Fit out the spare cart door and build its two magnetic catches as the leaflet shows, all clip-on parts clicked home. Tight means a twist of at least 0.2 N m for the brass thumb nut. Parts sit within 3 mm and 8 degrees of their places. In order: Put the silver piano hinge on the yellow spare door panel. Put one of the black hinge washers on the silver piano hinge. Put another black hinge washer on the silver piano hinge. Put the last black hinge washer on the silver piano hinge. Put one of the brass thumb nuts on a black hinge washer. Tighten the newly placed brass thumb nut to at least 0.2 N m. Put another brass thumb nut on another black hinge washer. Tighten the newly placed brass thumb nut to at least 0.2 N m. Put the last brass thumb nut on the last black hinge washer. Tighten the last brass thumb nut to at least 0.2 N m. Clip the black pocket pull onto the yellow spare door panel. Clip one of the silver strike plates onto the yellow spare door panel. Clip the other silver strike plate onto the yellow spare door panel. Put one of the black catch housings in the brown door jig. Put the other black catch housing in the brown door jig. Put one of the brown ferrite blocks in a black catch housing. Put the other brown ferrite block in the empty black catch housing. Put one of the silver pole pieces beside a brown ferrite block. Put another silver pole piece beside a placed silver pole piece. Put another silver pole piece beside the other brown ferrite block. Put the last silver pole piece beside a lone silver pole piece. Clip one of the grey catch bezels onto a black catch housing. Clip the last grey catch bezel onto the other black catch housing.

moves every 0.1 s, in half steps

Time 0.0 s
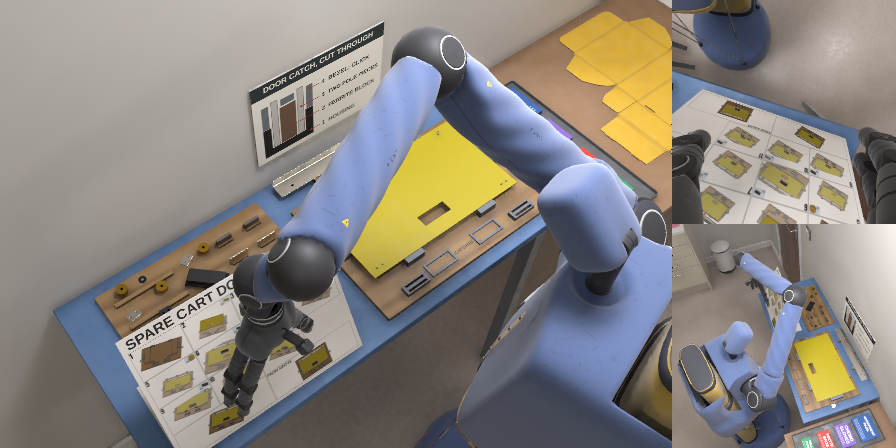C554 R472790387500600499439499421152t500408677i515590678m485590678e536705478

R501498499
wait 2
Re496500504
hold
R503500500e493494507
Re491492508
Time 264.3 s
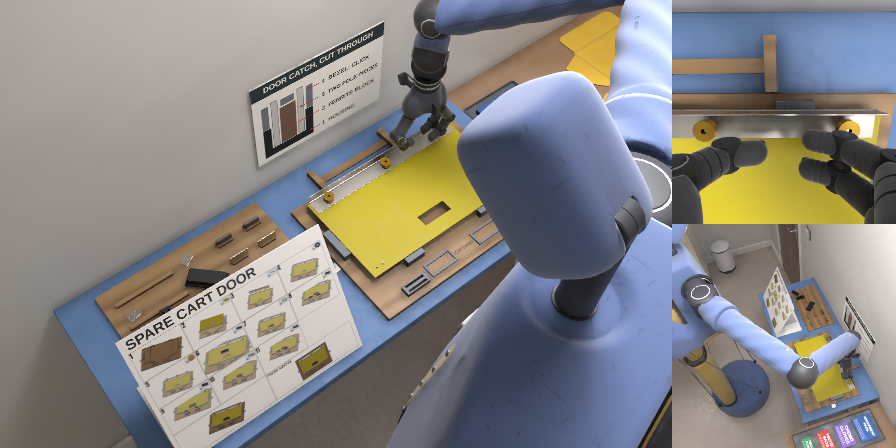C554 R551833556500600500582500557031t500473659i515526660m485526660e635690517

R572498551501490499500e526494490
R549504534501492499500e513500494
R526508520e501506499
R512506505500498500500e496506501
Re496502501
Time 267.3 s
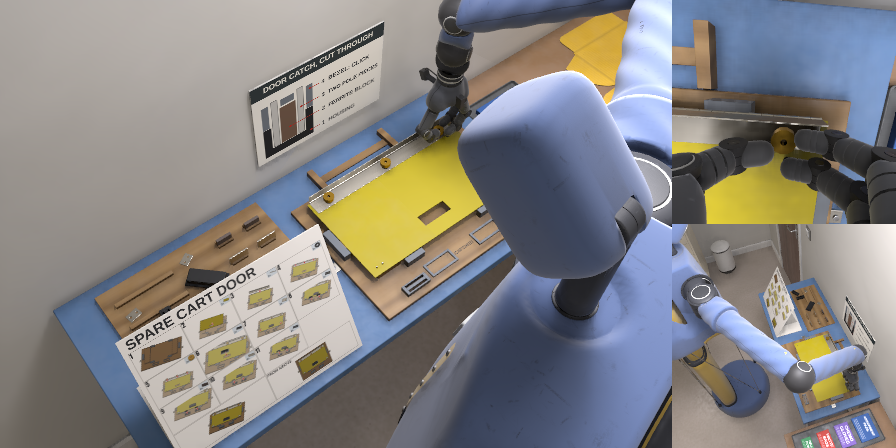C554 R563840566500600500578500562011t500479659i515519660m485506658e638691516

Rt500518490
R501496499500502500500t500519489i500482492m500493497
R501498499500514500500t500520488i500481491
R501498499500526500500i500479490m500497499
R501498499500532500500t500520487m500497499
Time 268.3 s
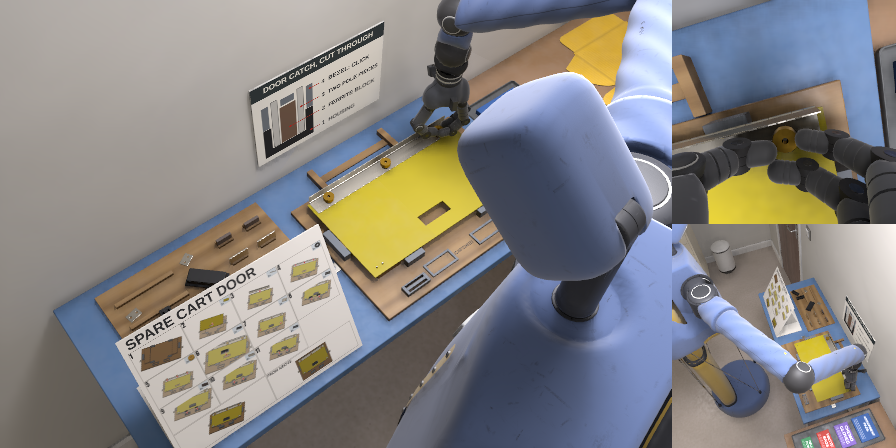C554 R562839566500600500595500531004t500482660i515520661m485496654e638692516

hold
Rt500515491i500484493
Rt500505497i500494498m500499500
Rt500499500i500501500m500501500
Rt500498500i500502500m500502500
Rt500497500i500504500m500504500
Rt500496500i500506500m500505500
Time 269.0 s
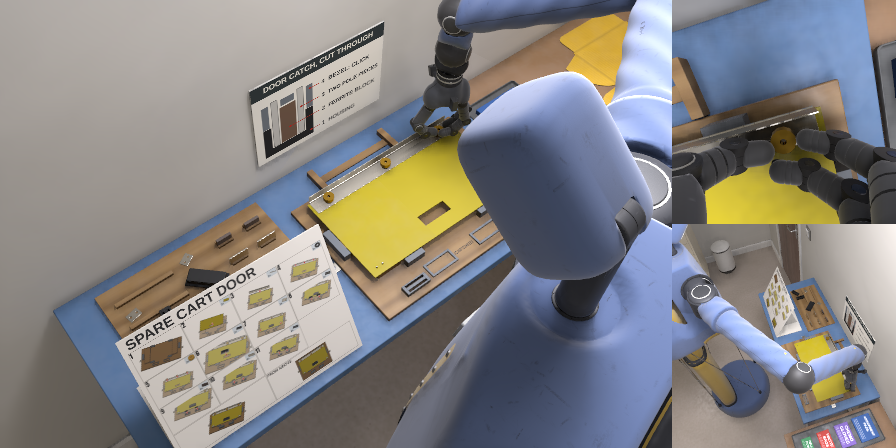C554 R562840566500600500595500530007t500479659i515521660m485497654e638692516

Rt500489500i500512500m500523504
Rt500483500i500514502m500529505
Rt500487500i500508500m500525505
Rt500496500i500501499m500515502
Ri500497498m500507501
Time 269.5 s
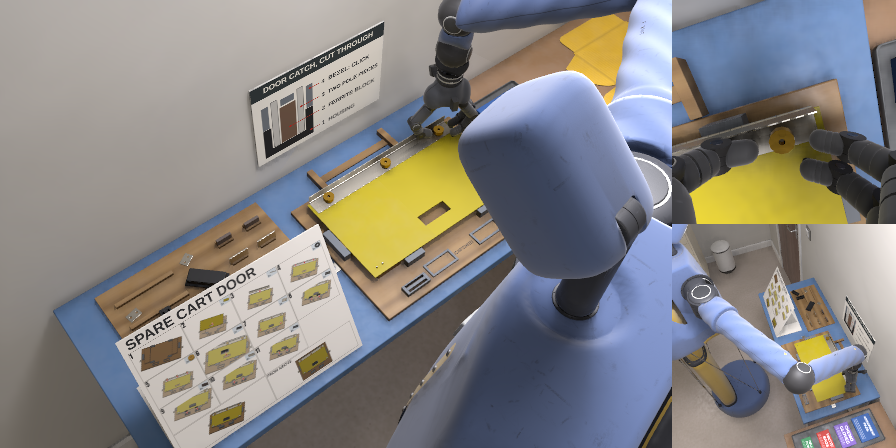C554 R563840566500600500595500530044t500464659i515533661m485527659e639692516

Rt500503501
Rt500503500i500498500m500502501
Rt500503499
R499496499
R499484499
R496472496501504499500e500492500
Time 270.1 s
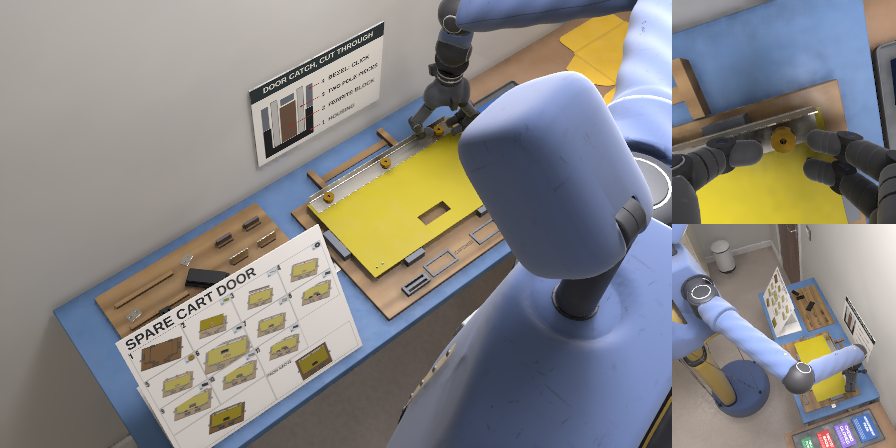C554 R562838566500600500595500530039t500468658i515530660m485530660e639692515

R478468479501512499500e494492503
R454472461500520500500e478492509
R429484442500530500500t500499500e462500515
R409494429500538500500
R404498423500540500500
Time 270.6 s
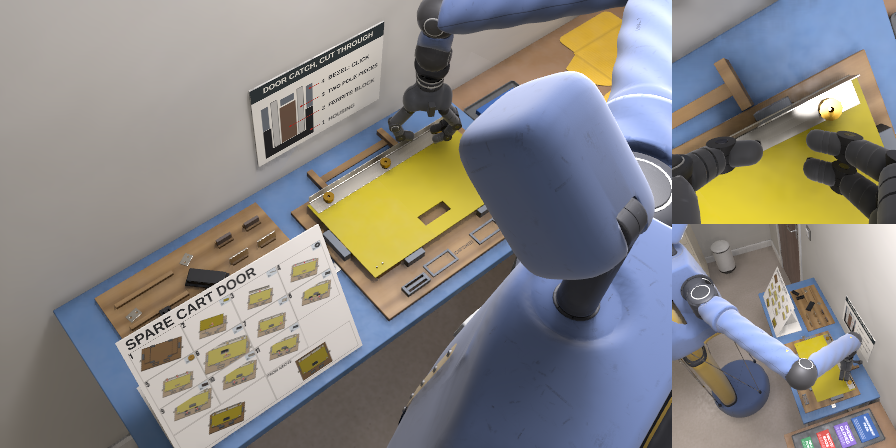C554 R547834554500600501600500507040t500468658i515530660m485530660e633691518

R402496424500540500500
R405498424500542500500e425512522
R405496424500542500500e424508520
R406496423500542500500e420510518
R404496423500542500500
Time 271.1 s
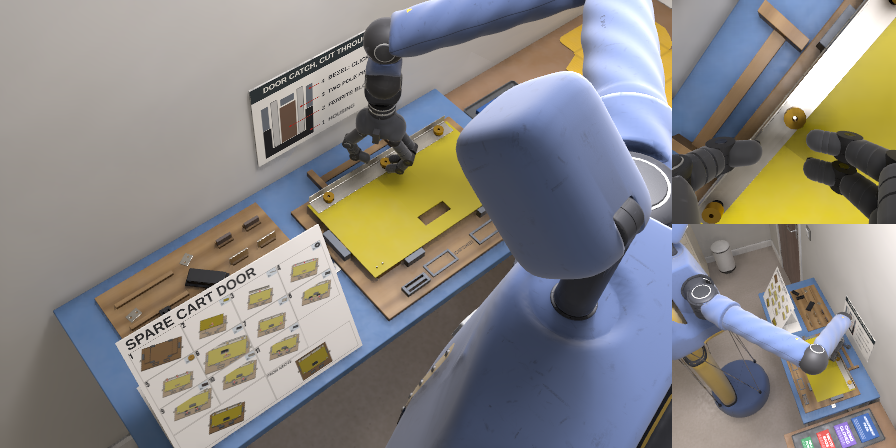C554 R520834534501600500595500468040t500468658i515530660m485530660e613693523

R402496424500540500500
R404498423500540500500
R404496423500542500500
R404496423500542503500e406516504
R403496426501542501500
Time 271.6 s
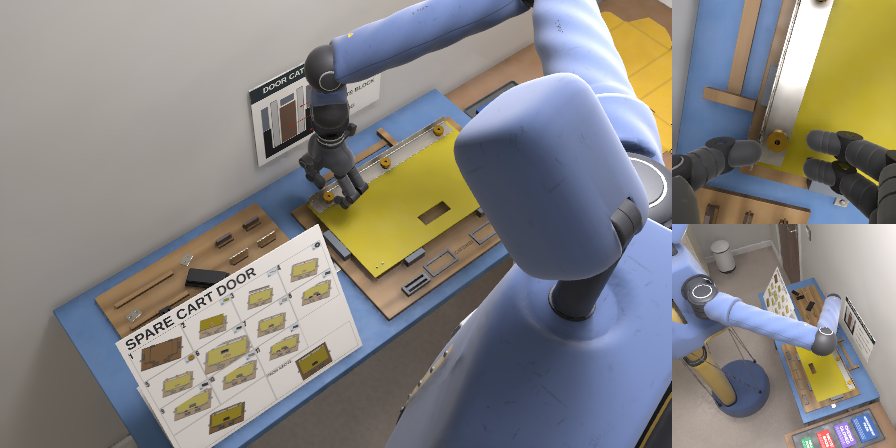C554 R496834515501600500577499436040t500468658i515530660m485530660e588698526

R403496426500542500500
R402496424500540500500
R404498423500540500500
R404498423501542501500e400522482
R405496424501542501500e402520478
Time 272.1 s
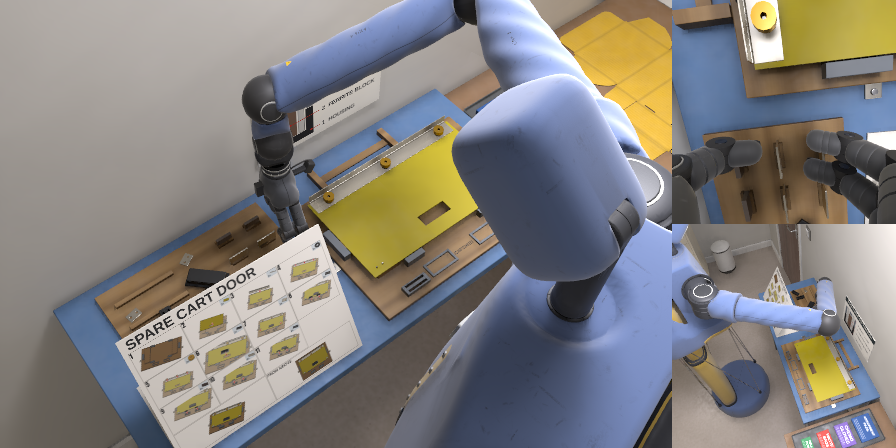C554 R466834492501600500542500409040t500468658i515530660m485530660e559704522

R405496424501540501500e400524472
R404498423500540500500e401526468
R402496424500542500500e401528462
R405498424501542501500e403526458
R416506430501538501500e410522457
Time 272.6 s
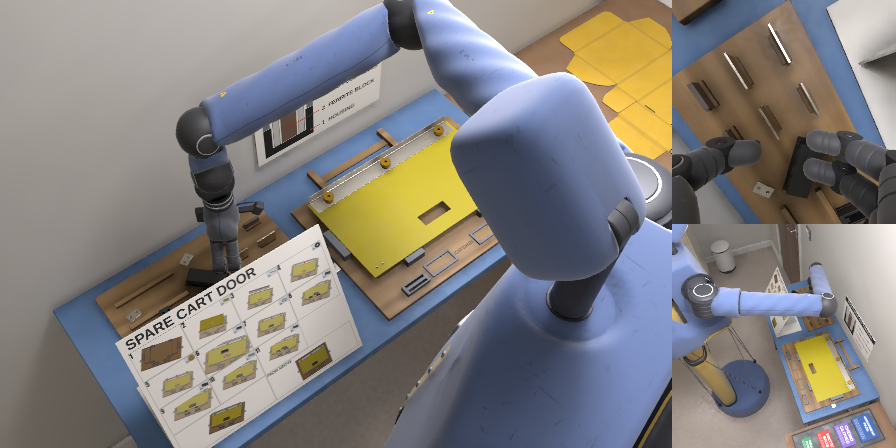C554 R439834471501600500503500400040t500468658i515530660m485530660e531711513

R430512440501532501500e416498460
R457522464501518501500e446496473
R481526485e479510486
R499518496e499514496
R501504499499500501500e503506500
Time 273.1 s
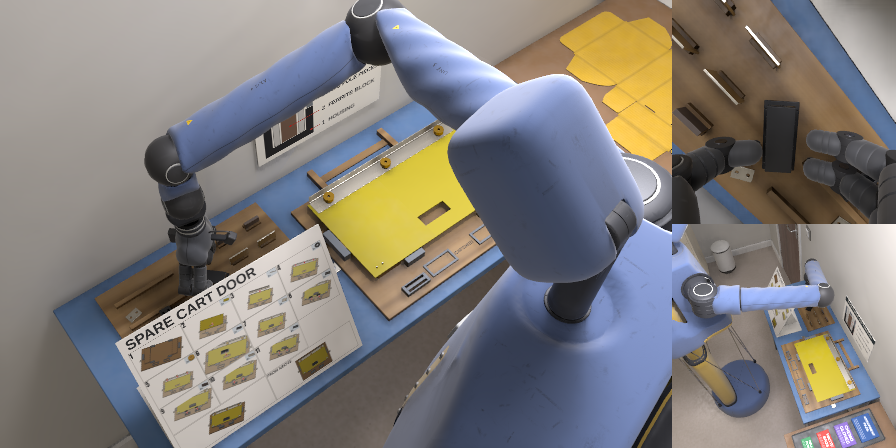C554 R428839463501600500488500401040t500468658i515530660m485530660e518712506

hold
hold
R500506497
R500516500
R501520501
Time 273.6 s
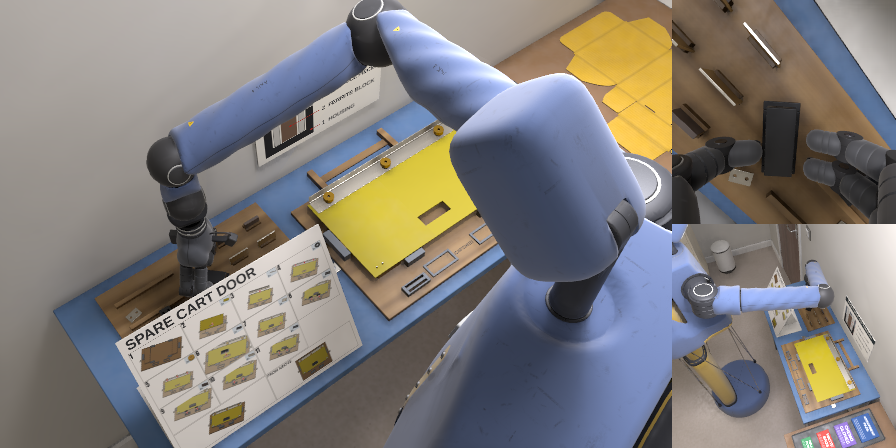C554 R428841463500600499488499401040t500468658i515530660m485530660e518713506

R501518501501500501500
R500514500
R501508499
R500502497
R500500497
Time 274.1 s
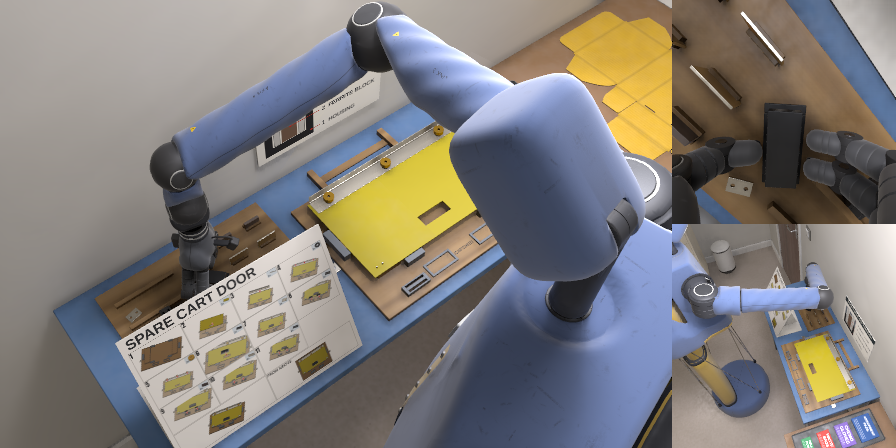C554 R428845464500600500488500401040t500468658i515530660m485530660e518715505

hold
hold
Rt500505500i500496500m500496500
Ri500495500m500495500
Rt500505500i500495500m500495500
Rt500503500i500495500m500495500
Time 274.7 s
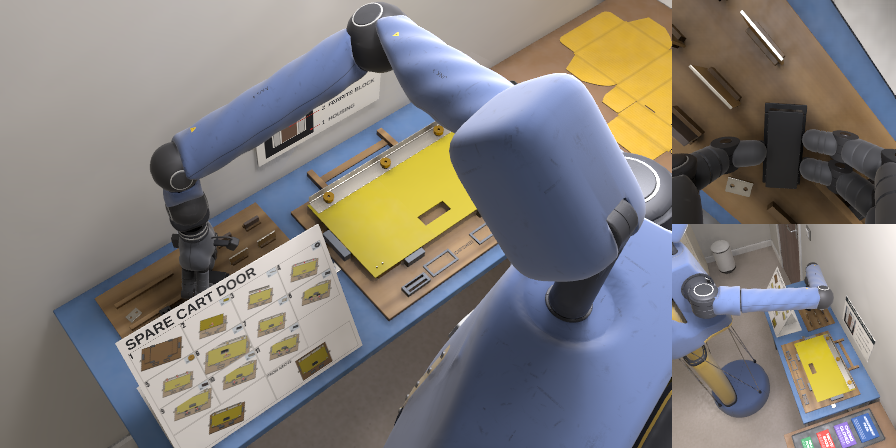C554 R428846464500600500488500401031t500472658i515526660m485526660e518715505

Rt500502500i500495500m500495500
Rt500498500i500499500m500499500
Rt500501499i500498499m500498499
Rt500505497i500496498m500496498
R500496497t500509496i500494497m500494497
R500484497
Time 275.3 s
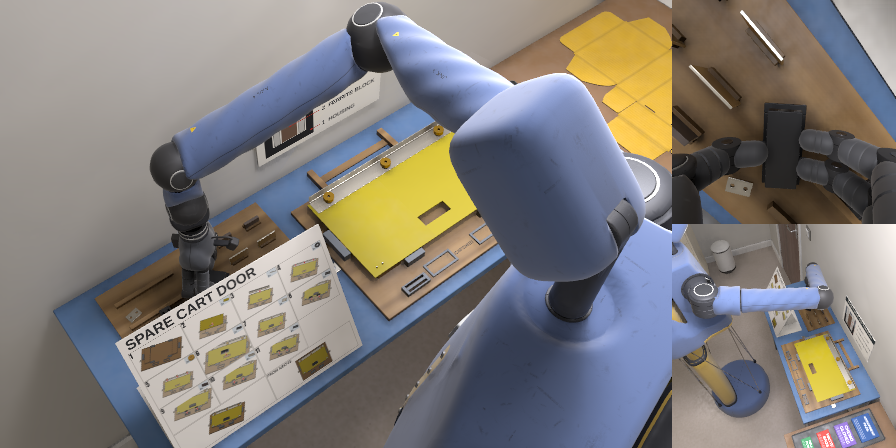C554 R428845464500600500488500401027t500474658i515523660m485523660e518715505

R500472497t500509497i500492497m500492497
R500466497
R501468499
R500478497
hold
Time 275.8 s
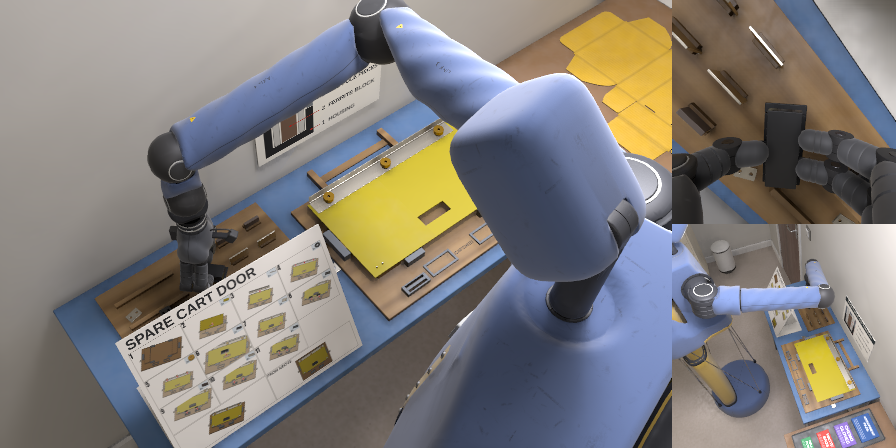C554 R428839464500600500487500401027t500474658i515523659m485523660e519712507

hold
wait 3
R501498499
hold
hold
hold
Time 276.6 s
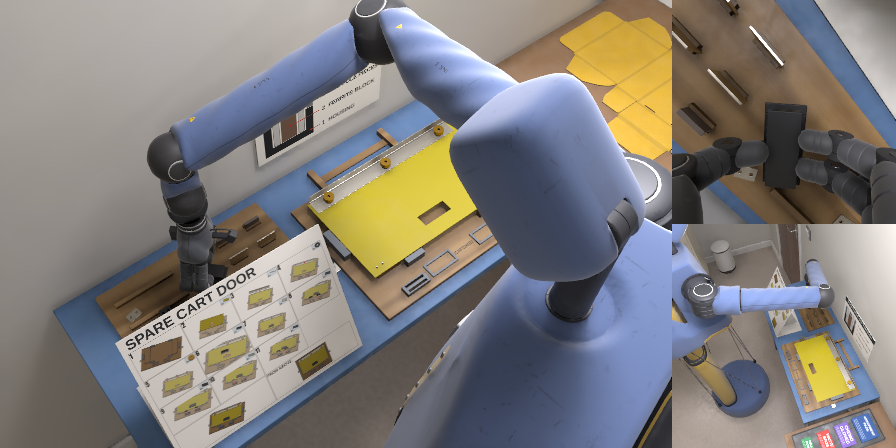C554 R428839464500600500488500401026t500474658i515523659m485523660e519712506

R508482500
R522470504501496499500
R556476514501490499500
R589490525500484500500e576484539
R609494534500480500500e598480546
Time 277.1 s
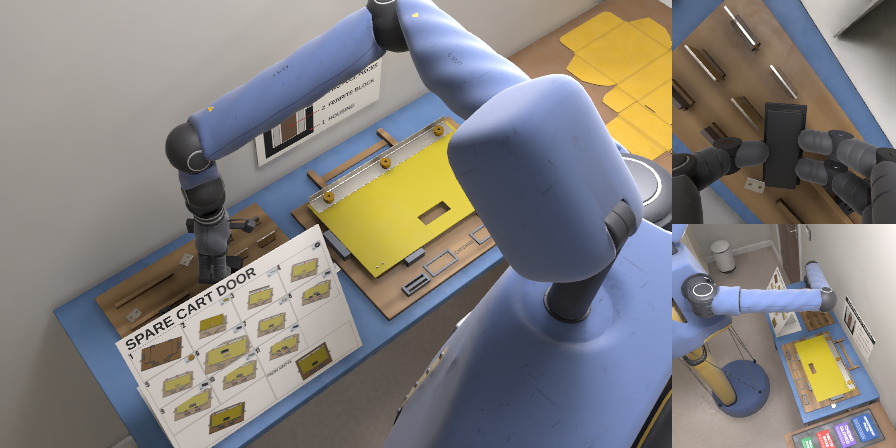C554 R437835467500600500493500400026t500474658i515523659m485523660e530708512

R616494536500478500500e605486542
R620498535499478499500e609492537
R620498535499478499500e613488533
R617498535500478500500e616488527
R617498535500478500500e619488522
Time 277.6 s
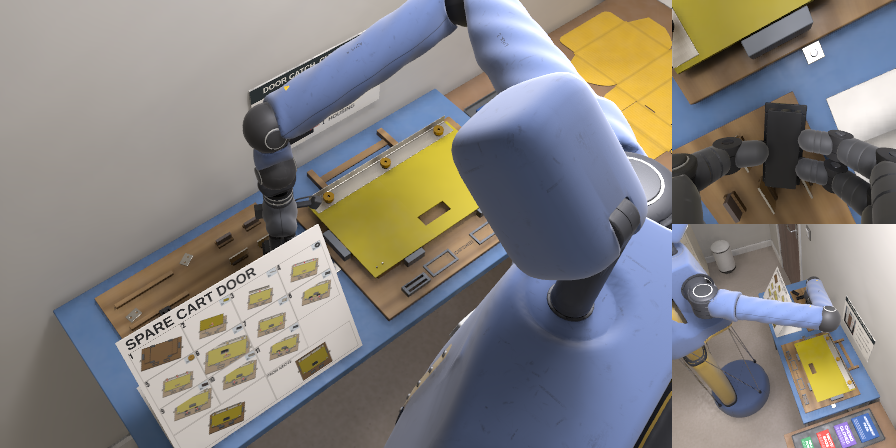C554 R469835477499600501514501401026t500474658i515522659m485523660e560704523

R620498535500478497500e621486518
R618496536500478497500e621482512
R616496536499480499500
R618496536500480500500
R620496535500478500500
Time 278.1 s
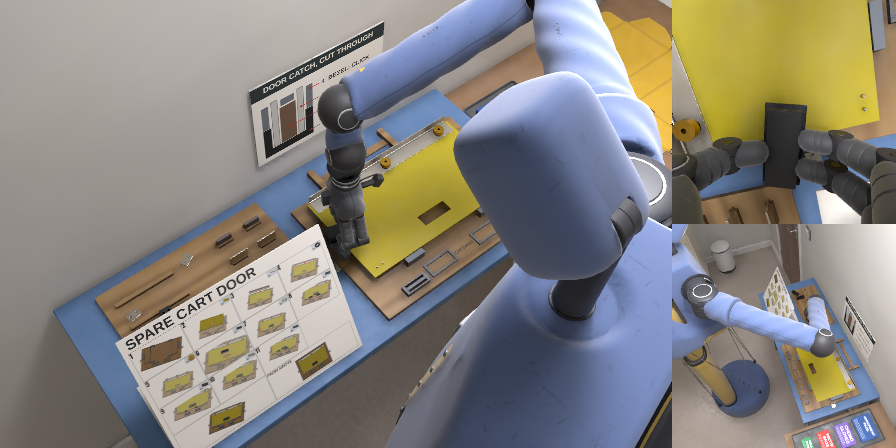C554 R506835489499600501536501407026t500474658i515522659m485523660e596699525

R617496534500478500500
R617498535501478499500e626480478
R617498535500480497500
R607496533499482499500
R596498526500482500500
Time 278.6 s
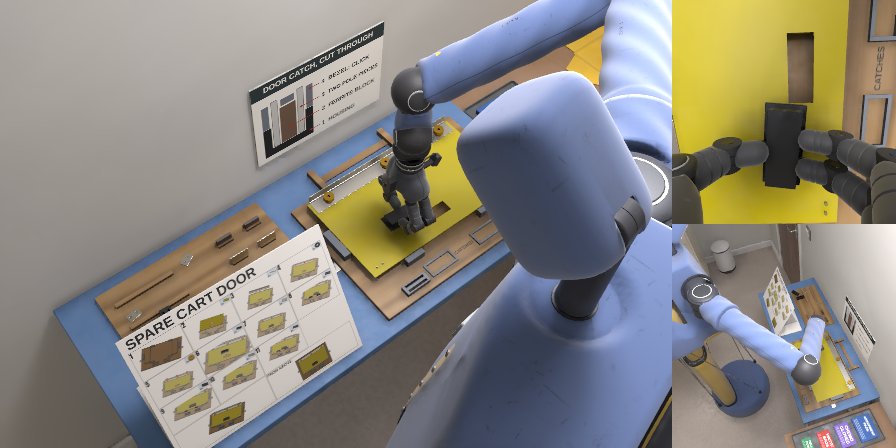C554 R535835499499600501553501415026t500474658i515522659m485523660e631695518

R571498519501486499500
R545496511501492499500
R518496505
hold
hold
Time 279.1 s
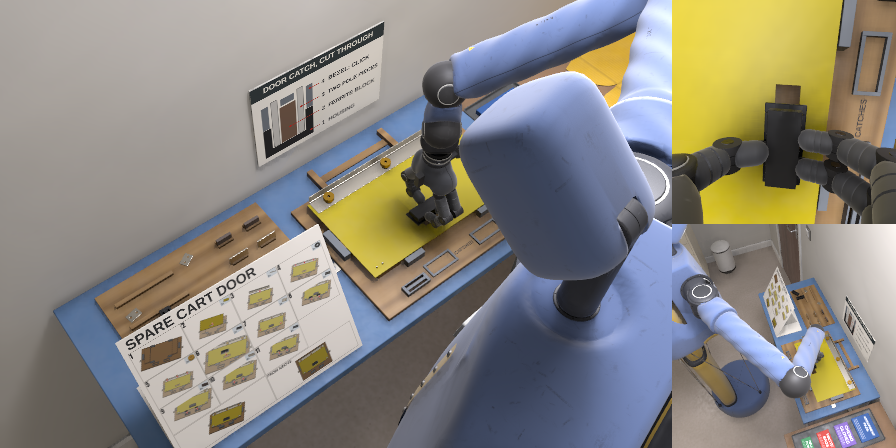C554 R549835504499600501560501420026t500474658i515522659m485523660e643694514

R500496497
R504498499500500500500
R512504505493500501500
R519510510487500501500
R525512513486498499500
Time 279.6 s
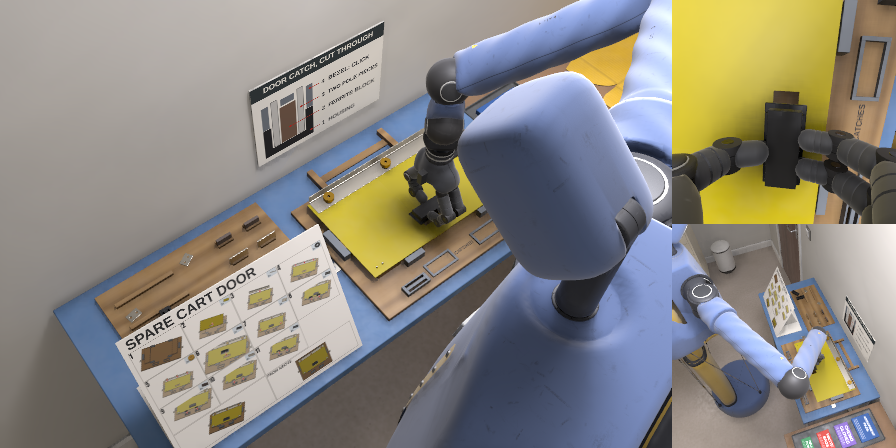C554 R551836505499600497560499420026t500474658i515522659m485523660e645694513

R523512511486498499500
R514510506
R504508499
R500504497
R500498500
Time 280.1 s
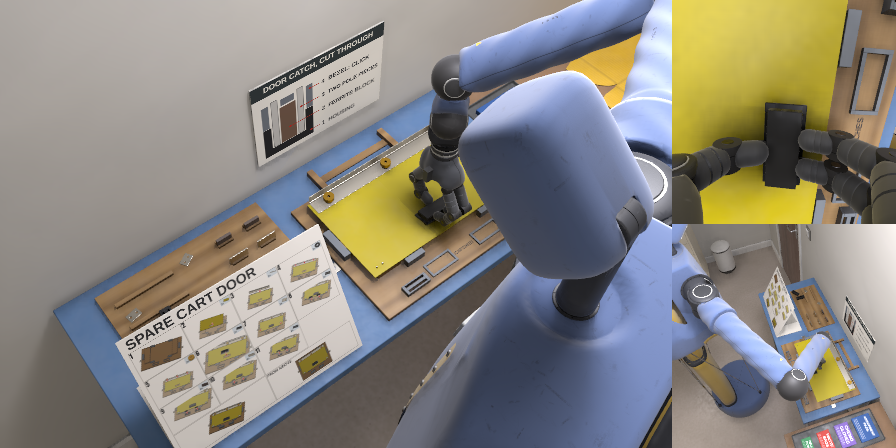C554 R555840507499599490561492421026t500474658i515522659m485523660e646694512

R500496503t500509495i500494498m500494498
R500498503
R501500499506500500500
R502500496513500502500
R502500493515500502500
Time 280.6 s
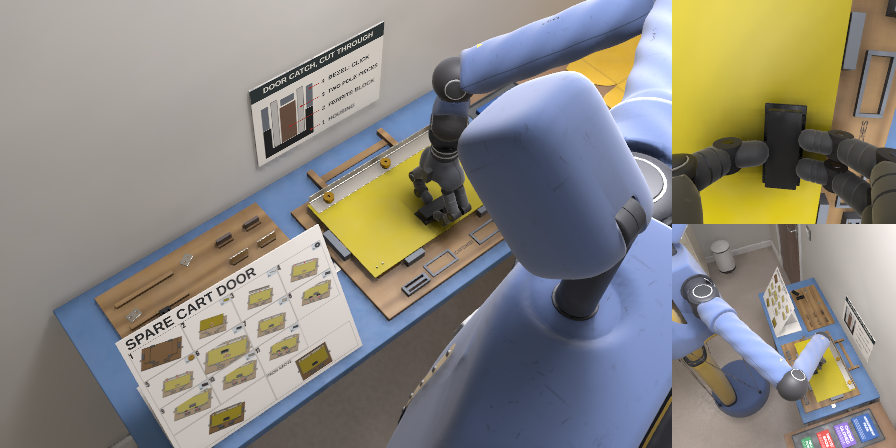C554 R555840508499600494561496421026t500474658i515523660m485523660e647694512

R502502493515500502500
R500502494510500502500
R502502496
hold
hold
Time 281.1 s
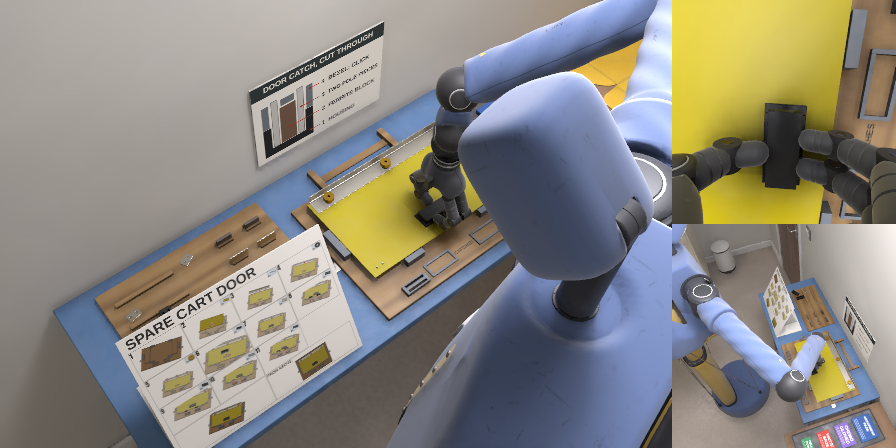C554 R555841507498600501561503421026t500474658i515523660m485523660e647695512

hold
R500508497
R500516497
R501522499
R501528499
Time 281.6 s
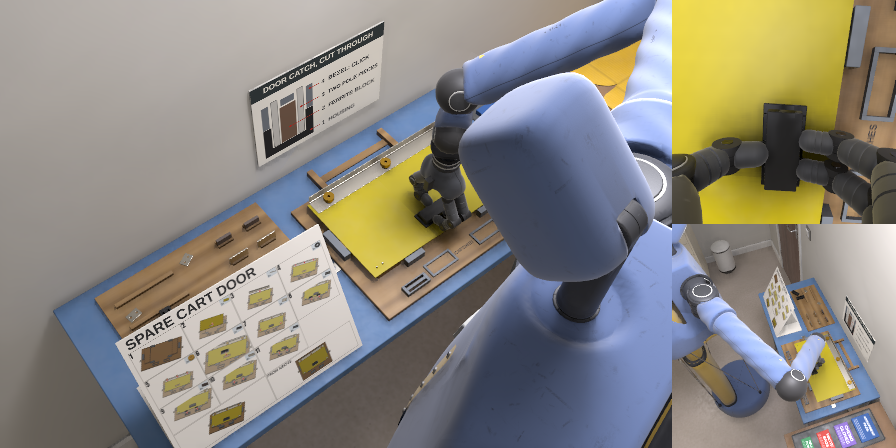C554 R555842507498600501561502421026t500474656i515523658m485523658e646695512

Rt500508498i500493499m500493499
R503524500
hold
hold
R501514499t500504500i500496501m500496501e491500502
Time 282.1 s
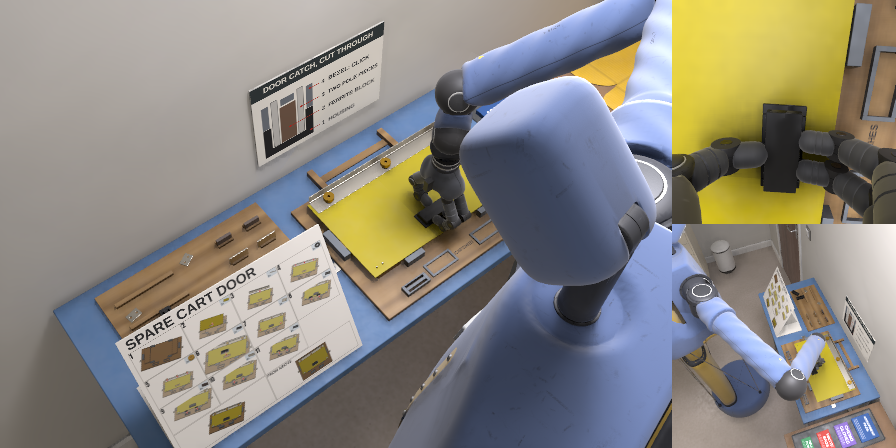C554 R555843507498600501561502421027t500473656i515522656m485522657e646696512

R501506499t500500501i500499500m500499500
R501500499t500498500i500501500m500501500
R501492499t500497500i500503500m500503500
R501488499i500502500m500502500
R500486497
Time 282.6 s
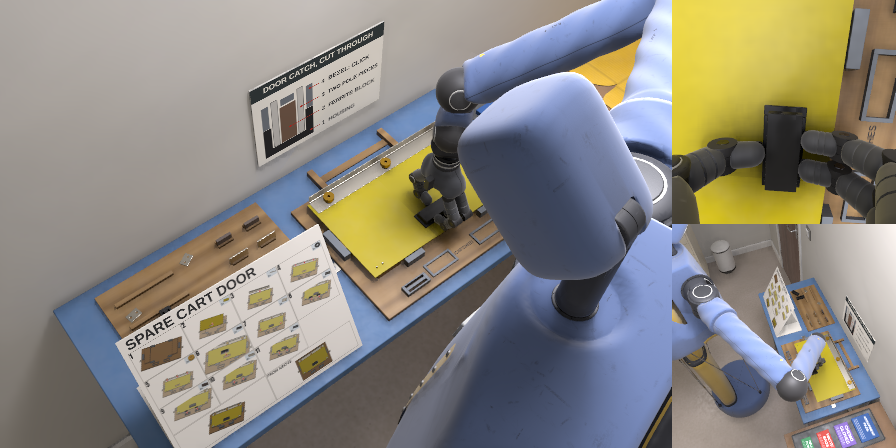C554 R555842507498600501561502421032t500470656i515525657m485525657e647694512

R499482496
R499480496500500497500i500501500m500501500
R500476497499500496500t500500502i500503502m500503502
R499474499497500497500t500500502
R500482497i500503503m500503503
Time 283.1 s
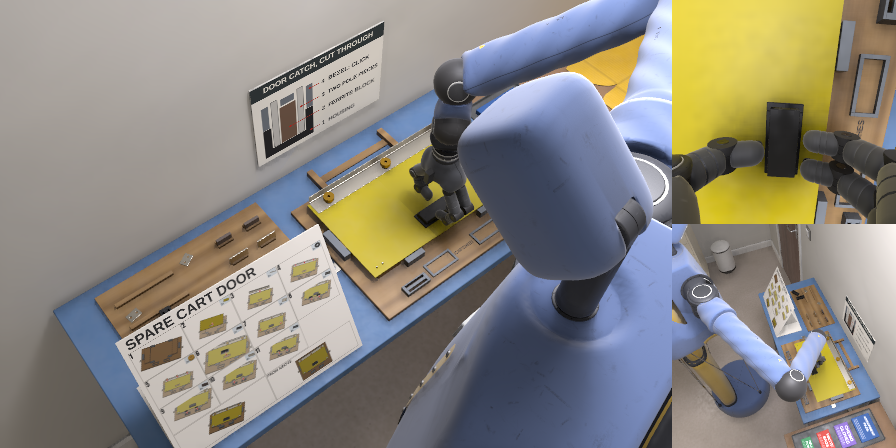C554 R555837507499600500561501421035t500470657i515527658m485527658e647693511

Rt500499501
Rm500502501
Ri500501500
R497496497t500506500i500496500m500496500
R485494495500498500500i500495500m500495500
R467492490500496500500m500495500
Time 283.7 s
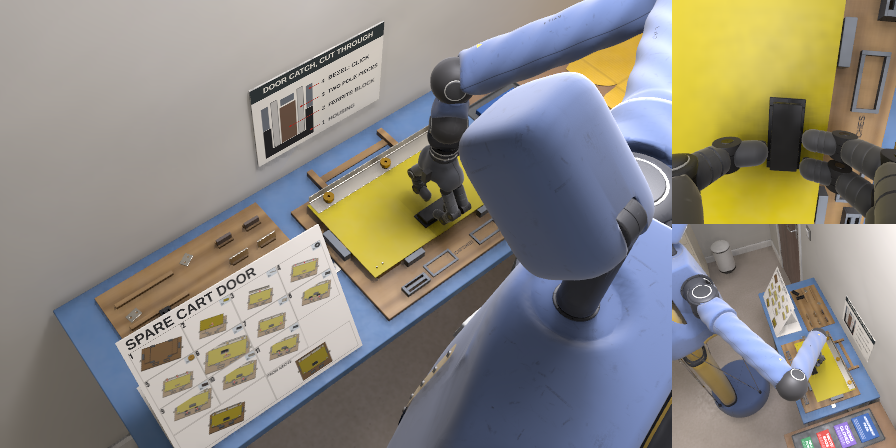C554 R552836507500600500562500422029t500474658i515525660m485526660e646693512

R440494484501494499500t500503500i500495500m500495500
R416496479501490499500i500496500m500496500
R399498475500488500500t500502500e399506537
R391498472500488500500t500498500i500499500m500499500
R387496470500486500500t500502499i500497499m500497499
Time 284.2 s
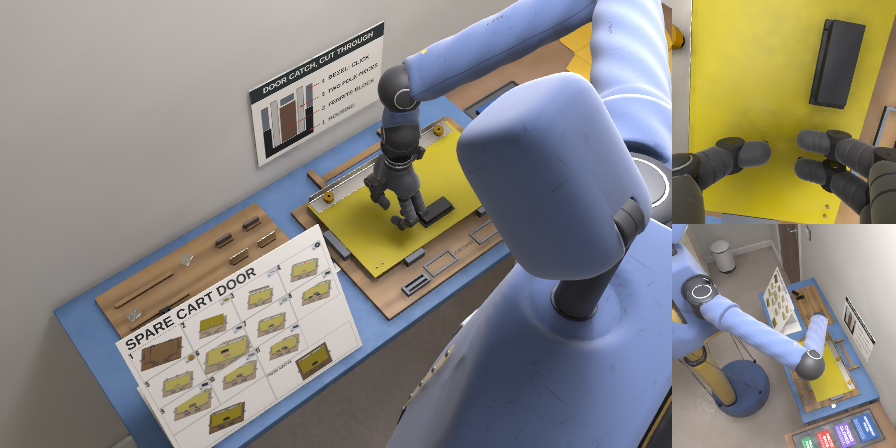C554 R530836501500600500569500427023t500476658i515521660m485521660e621695521

R387496470500486500500t500502500i500499500m500499500
R387496470500488500500t500503499i500498499m500497499
R387498470500488500500t500501501i500501501m500501501e382510512
R387498470501486501500e385506507
R387496470501486501500e385506501
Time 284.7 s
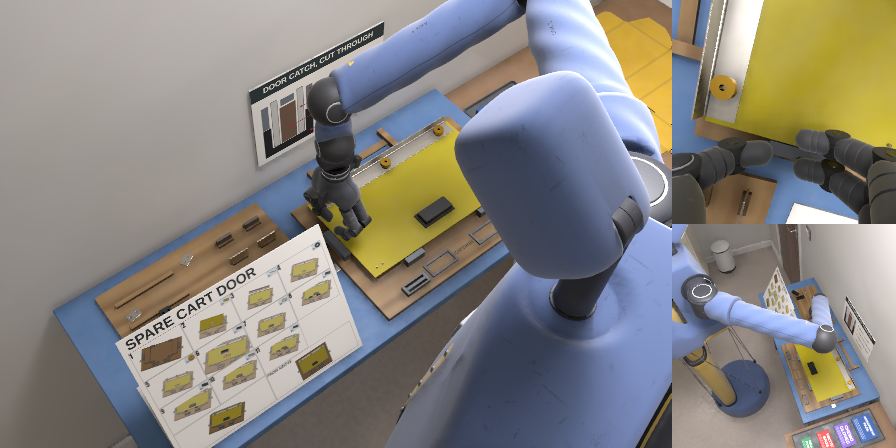C554 R495836493500600500578500438020t500478659i515520660m485520660e587698525

R387496470500486500500e388510496
R385496471500488500500e389510490
R388498471501488501500e389508484
R388498471501486501500
R387496470501486501500
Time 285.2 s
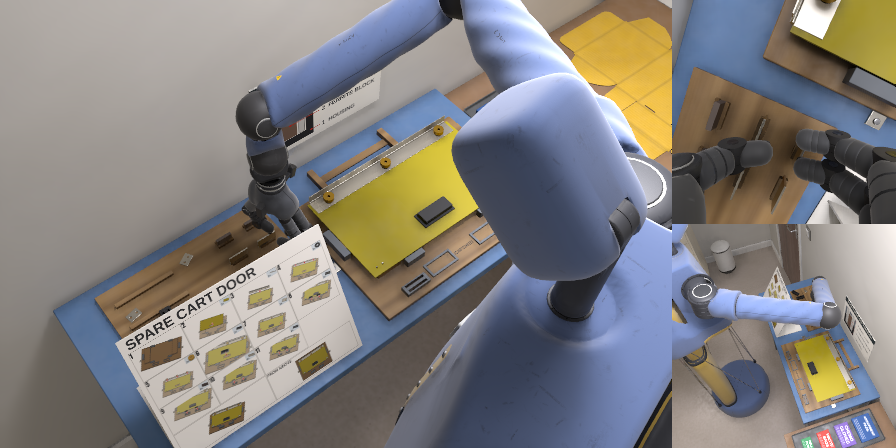C554 R466836486501600500585499447020t500478659i515520660m485521660e555700522

R387496470501488501500
R387496470501488501500
R387496470501486501500e397506461
R385496471500486503500e399504456
R390500473500488503500e405504454
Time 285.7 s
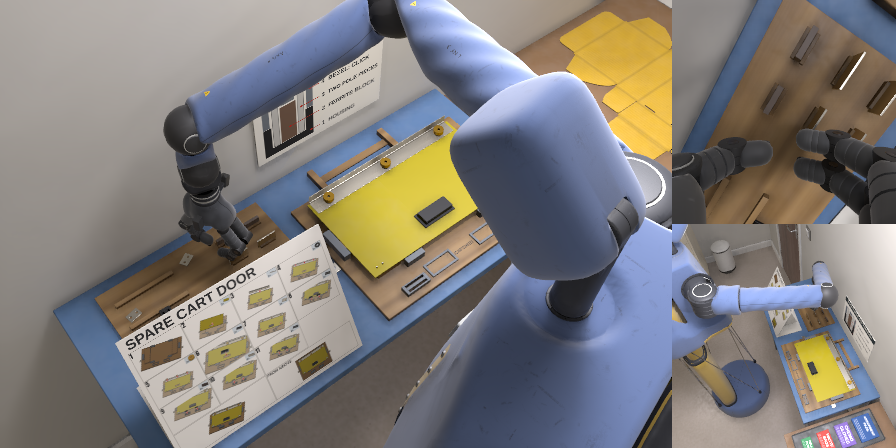C554 R434835478500600500591499459020t500478659i515520660m485521660e525702512

R406512474501490501500
R425526479501490501500
R458532486
R488530495
R501518499
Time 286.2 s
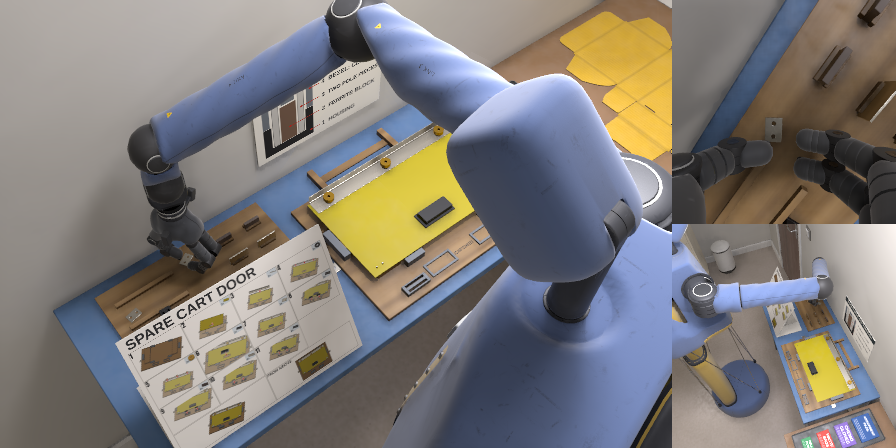C554 R417843474500600500594499465020t500478659i515521660m485521660e510706502

hold
hold
R500498497
Re488486495
Re483470493
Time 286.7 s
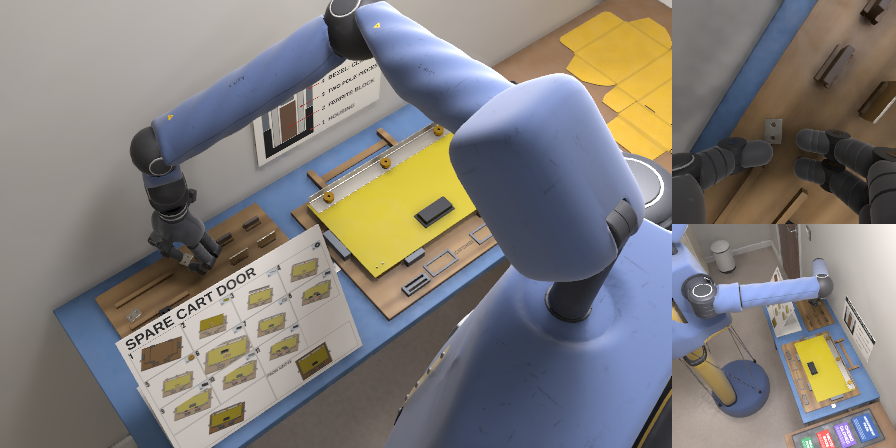C554 R417843474500600500594500465020t500478659i515521660m485521660e509705502

Re479466492
hold
hold
hold
hold
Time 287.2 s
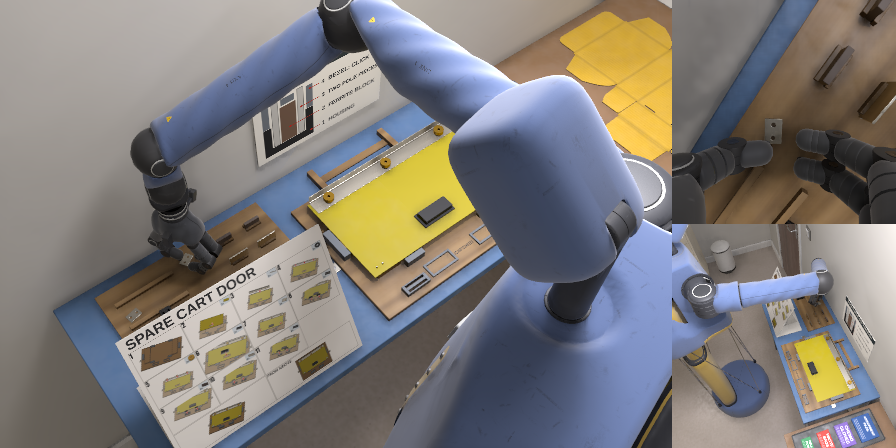C554 R417843474500600500594500465020t500478659i515521660m485521660e507700501

hold
hold
R495502507
R489506518501498499500e484504488
R492514515
R495518507
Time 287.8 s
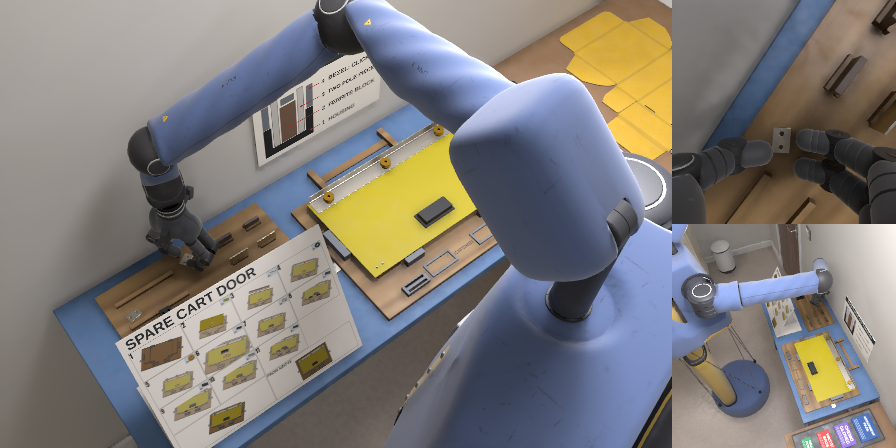C554 R415845477500600500594500466020t500478659i515521660m485521660e505701500

R501518499
R500512497
hold
hold
hold
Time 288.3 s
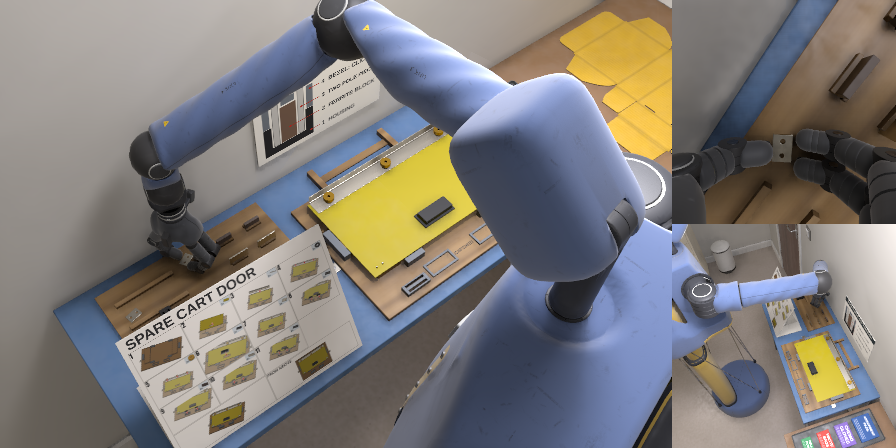C554 R415848478500600500594500466020t500478659i515521660m485521660e504703499

Rt500505500i500495500m500495500
hold
Ri500495500m500495500
Rt500503500i500496500m500496500
Rt500500499i500499499m500499499
Rt500502498i500497498m500498498
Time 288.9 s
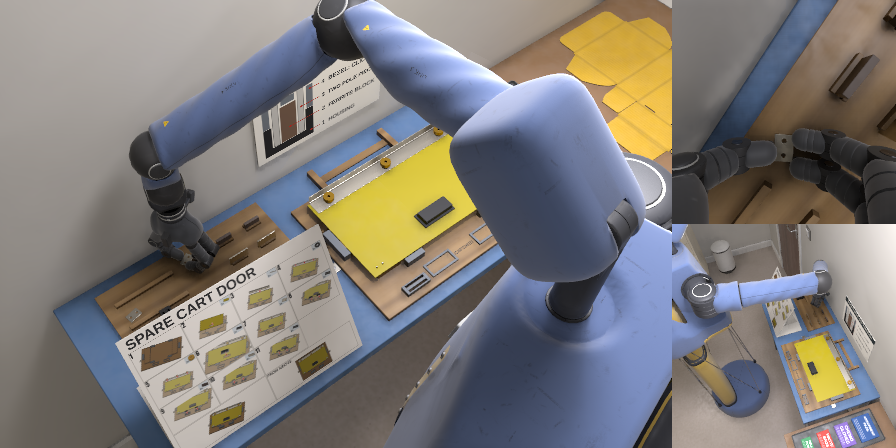C554 R415848478500600500594500466013t500482659i515517661m485517661e504703499

Rt500503498m500497498
hold
R500494497i500496499m500496499
R500484497
R500472497t500504498
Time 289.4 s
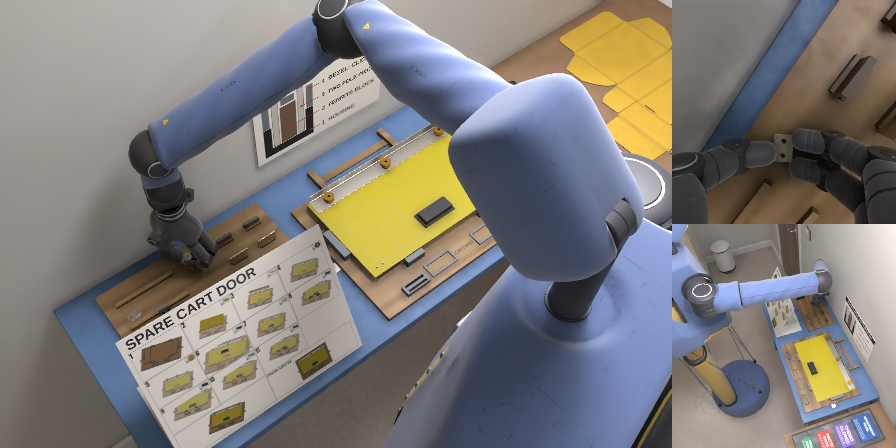C554 R415847478500600500594500466013t500481659i515516660m485516660e505702499

R502464496
R502472496
R500484497
hold
hold
